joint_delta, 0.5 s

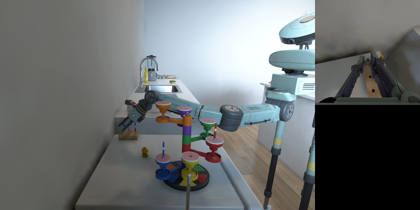R joints -33 90 78 62 107 57 -15, 1044 -8 919, 68 -18 -71, -25 -97 0, 17. Torso joints 604. Base. Camera 867 972 1292, -1 -97 -25, -100 1 0

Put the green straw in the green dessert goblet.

R502500499495496503503483 B500500500
